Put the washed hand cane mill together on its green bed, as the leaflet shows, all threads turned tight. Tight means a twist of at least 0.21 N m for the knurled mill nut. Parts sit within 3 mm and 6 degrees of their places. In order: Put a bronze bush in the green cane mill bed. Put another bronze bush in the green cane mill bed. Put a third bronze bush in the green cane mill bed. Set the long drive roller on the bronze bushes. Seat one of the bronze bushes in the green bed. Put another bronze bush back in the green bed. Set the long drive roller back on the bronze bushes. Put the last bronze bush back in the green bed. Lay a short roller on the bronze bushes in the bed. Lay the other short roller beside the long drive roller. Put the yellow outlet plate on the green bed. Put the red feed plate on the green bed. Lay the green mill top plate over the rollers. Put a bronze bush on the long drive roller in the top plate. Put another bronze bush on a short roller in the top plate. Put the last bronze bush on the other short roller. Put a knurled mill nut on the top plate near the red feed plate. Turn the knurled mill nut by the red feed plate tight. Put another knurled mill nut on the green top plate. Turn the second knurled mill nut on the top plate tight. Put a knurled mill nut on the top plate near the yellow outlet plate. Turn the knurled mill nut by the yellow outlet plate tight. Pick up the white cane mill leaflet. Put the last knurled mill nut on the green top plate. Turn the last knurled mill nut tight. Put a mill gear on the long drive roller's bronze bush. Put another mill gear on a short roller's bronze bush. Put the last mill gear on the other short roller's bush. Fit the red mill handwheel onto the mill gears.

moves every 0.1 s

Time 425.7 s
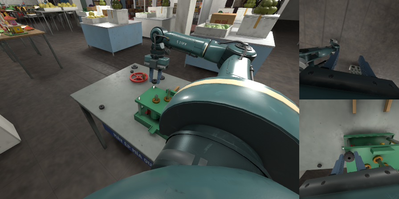C541 R506583378493599487589500454030e571538342 L390560189499600500417500556060e412538125 E446541

R498504497
R499505497
R499505498
R500505499
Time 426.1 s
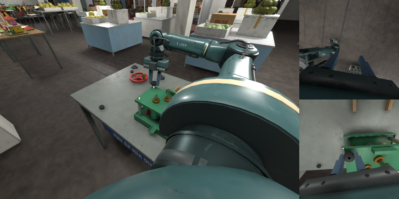C541 R506585377493599488589501455030e571537342 L390560189499600500417500556060e412538125 E446541

R500506500
R501507500
R501506500
R501505500500502500500
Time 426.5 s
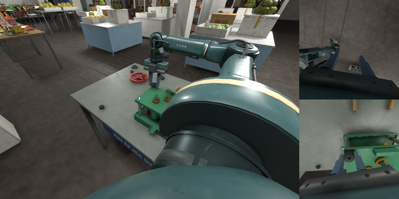C541 R505587376493599488589501455030e572537341 L390560189499600500417500556060e412538125 E446541

R501503501500509500500
R501503501500516500500
R501503501500519500500
R501503501500520500500
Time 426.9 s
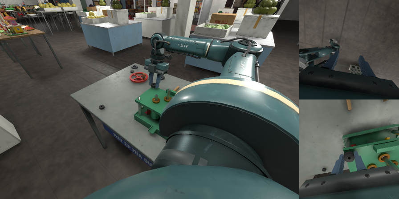C541 R505587377490599490579501438030e573535341 L390560189499600500417500556060e412538125 E446541

R501503501500520500500
R501503501500520500500
R501503501500520499500
R501503501500517499500
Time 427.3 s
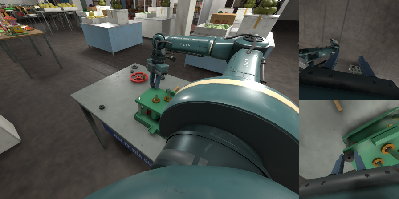C541 R505587377488599492560501420030e575531339 L390560189499600500417500556060e412538125 E446541

R501503501500510500500
hold
hold
R500501501
R500501501500500500500
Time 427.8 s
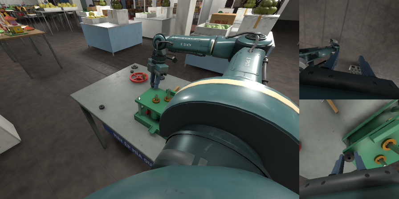C541 R505587377487599494550501413030e575530339 L390560189499600500417500556060e412538125 E446541

hold
hold
R500500500
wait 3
R500500500500500500511
hold
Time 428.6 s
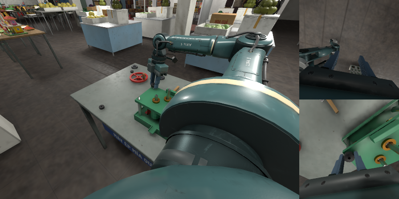C541 R505587376487599494550501413035e575530338 L390560189499600500417500556060e412538125 E446541

hold
hold
R500500500500499500500
R501501500501481498500
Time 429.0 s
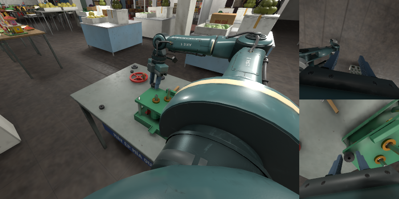C541 R505587376488599494553501415041e575530338 L390560189499600500417500556060e412538125 E446541

R501502500503459496500
R501502500505447496500
R501500501506444497500
R500499500506444498500
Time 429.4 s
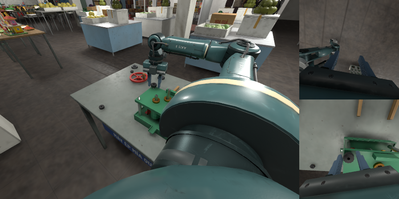C541 R506588377498600496598501478041e572536341 L390560189499600500417500556060e412538125 E446541

R499499500506445499500
R502500495504463499500
R506500488
R508500489500498500500
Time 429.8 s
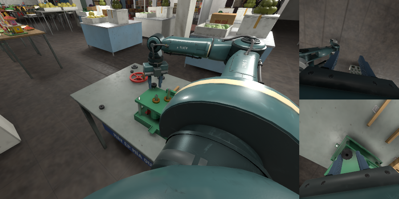C541 R507588373501600501598499521041e573533340 L390560189499600500417500556060e412538125 E446541

R507500497
R503500507
R499500516
R498500523
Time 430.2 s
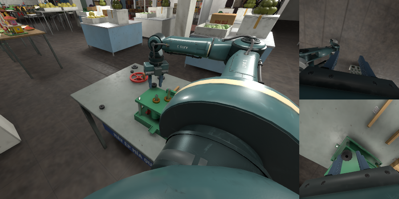C541 R507587377500600500598500522042e574533340 L390560189499600500417500556060e412538125 E446541

R500500525
R508500520
R518500515
R524500506
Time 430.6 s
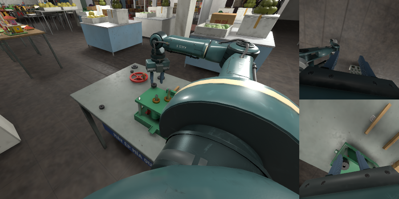C541 R509588383500600500598500521041e572536341 L390560189499600500417500556060e412538124 E446541

R523500497
R515500488
R508500481
R503500478
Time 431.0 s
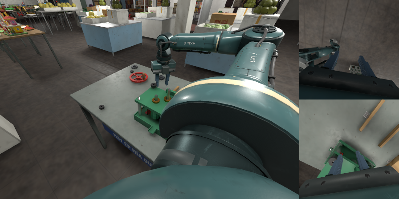C541 R517588379501600501598499521041e577525336 L390560189499600500417500556060e412538125 E446541

R501500478
R494500482
R484500487
R478500495
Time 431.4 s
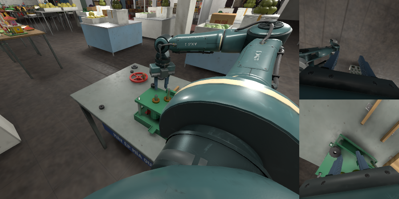C541 R513588372501600500598499521041e578523335 L390560189499600500417499556060e412538125 E446541

R477500503
R483500514
R491500522
R497500526
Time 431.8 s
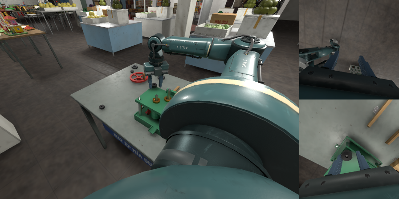C541 R507588375500600500598500522042e573533340 L390560189499600500417500556060e412538125 E446541

R500500524
R508499520
R517499516
R524499507
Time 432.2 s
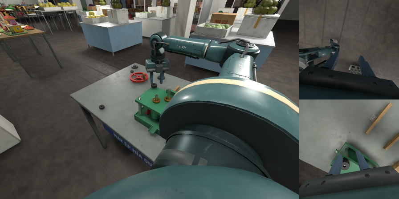C542 R511588384500600500598500521042e572536341 L390560189499600500417500556060e412538124 E446541

R524499498
R516499489
R508500481
R503500477
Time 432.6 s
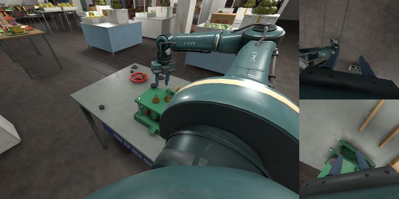C541 R517588379501600501598499521041e576524336 L390560189499600500417500556060e412538125 E446541

R502500478
R494500482
R484500487
R479500495
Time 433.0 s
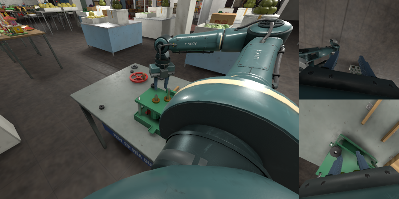C541 R513588372501600500598499521041e577522334 L390560189499600500417500556060e412538125 E446541

R478500503
R483500514
R491500523
R497500525
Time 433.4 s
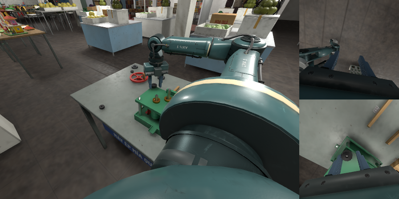C541 R507588377500600500598500522042e573532340 L390560189499600500417500556060e412538125 E446541

R499500522
R498500512
R497500501
R497499492501500500500
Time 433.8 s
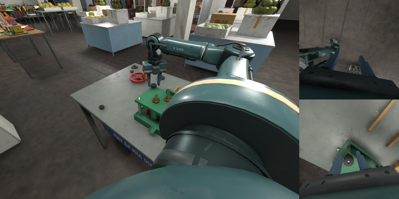C541 R505588379500600500598500521041e570539342 L390560189499600500417500556060e412538125 E446541

R499499489
R501500491
hold
hold
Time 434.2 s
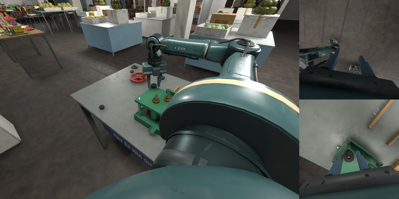C541 R505588377500600501598500521041e572535341 L390560189499600500417500556060e412538125 E446541

hold
R500500500500523500460
R500500500500547500500
R500500500500555500500
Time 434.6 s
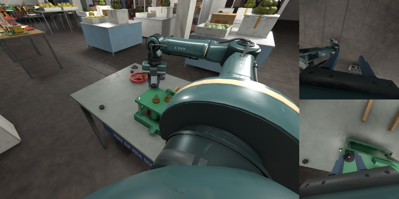C541 R505588376500600501597500478031e572535341 L390560189499600500417500556060e412538125 E446541

R501500501500556499500
R501500501500557499500
R501500501500556499500
R501500501500557499500
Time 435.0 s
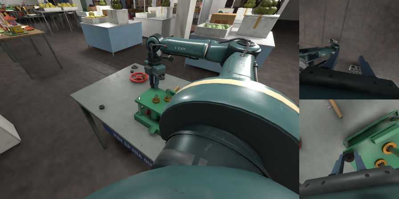C541 R505588377500600500548501412031e572535341 L390560189499600500417500556060e412538125 E446541

R501500501500556499500
R501500501500556499500
R501500501500557499500
R501500501500557499500
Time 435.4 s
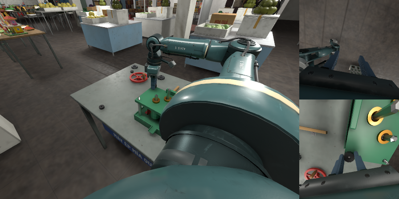C541 R505588376500600501467500406031e572535341 L390560189499600500417500556060e412538125 E446541

R501500501500557499500
R501500501500556499500
R501500501500556499500
R501500501500557499500
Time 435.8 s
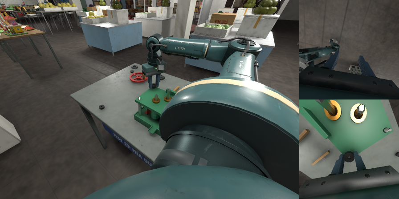C541 R505588376500600500408500461031e572535341 L390560189499600500417500556060e412538125 E446541

R501500501500556499500
R501500501500557499500
R501500501500557499500
R502500501500556499500
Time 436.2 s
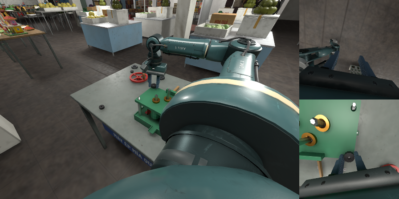C541 R505588376499600501410499543031e572534341 L390560189499600500417500556060e412538125 E446541

R502500501500557499500
R502500501500556499500
R502500501500557499500
R502500501500556498500
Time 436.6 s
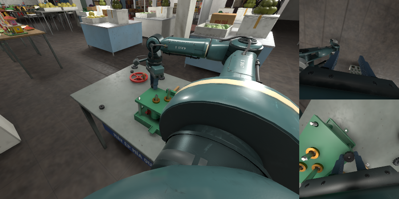C541 R505588376499600501463499593031e572534341 L390560189499600500417500556060e412538125 E446541

R502500501500552499500
R502500501500533499500
hold
hold
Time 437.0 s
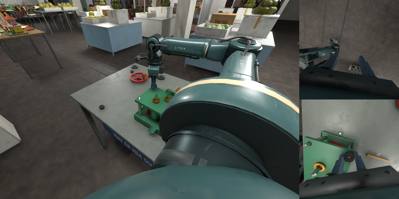C541 R505588376500600501511499599031e572534341 L390560189499600500417500556060e412538125 E446541

hold
R501500501499477499510
R500500500499453499500
R500500500499444500500
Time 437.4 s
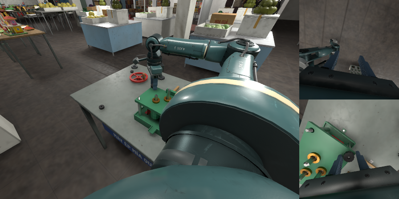C541 R505588376500600501468500595041e571535341 L390560189499600500417500556060e412538125 E446541

R500500499500443500500
R500500499500443500500
R500500500500444500500
R500500501499443500500
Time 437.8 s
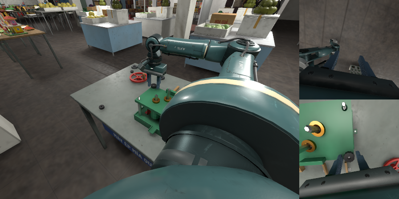C541 R505588376501600501408500539041e572535341 L390560189499600500417500556060e412538125 E446541

R500500500499443500500
R500500500500443501500
R500500500500442501500
R500500500500444500500
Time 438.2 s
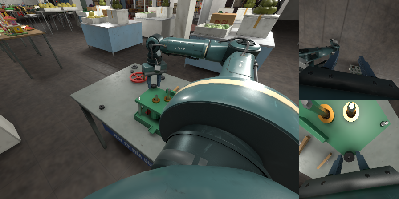C541 R505588376500600501406500466041e572535341 L390560189499600500417500556060e412538125 E446541

R500500500500443500500
R500500500500444500500
R500500500500443500500
R500500500499443500500
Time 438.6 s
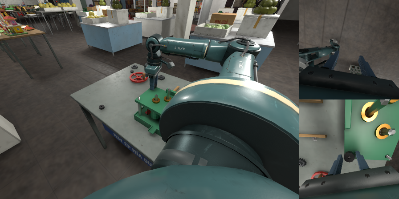C541 R505588376500600501463501407041e572535341 L390560189499600500417500556060e412538125 E446541

R500500500499444500500
R500500500500443500500
R500500500500443500500
R500500500499444500500e500504501
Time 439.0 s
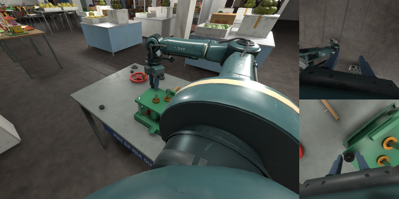C541 R505588376501600501546501411041e572535341 L390560189499600500417500556060e412538125 E446541

R500500500499444501500
R500500500500444501500
R500500500500451500460
R500500500500491500500
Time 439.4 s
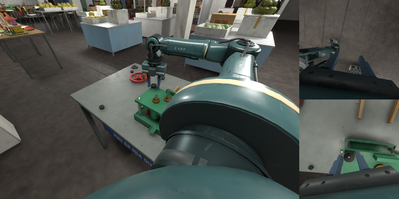C541 R505589376500600501596500473036e572535341 L390560189499600500417500556060e412538125 E446541

R500500500500532500500
R500500500500553500500
R500500500500557500500
R500500500500500500500
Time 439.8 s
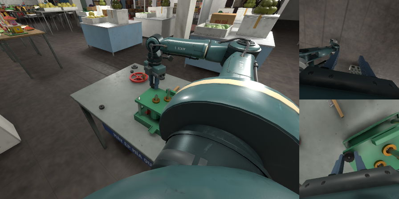C541 R505589376500600501560501420031e572535341 L390560189499600500417500556060e412538125 E446541

hold
hold
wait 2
R500500500500500500500
R500500500500511500500
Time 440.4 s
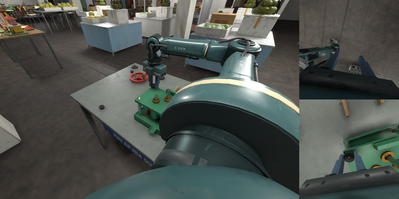C541 R505589376500600501574501433030e572535341 L390560189499600500417500556060e412538125 E446541

R500500500500522500500
R500500500500527500500
R500500500500525500500
R500500501500516500500
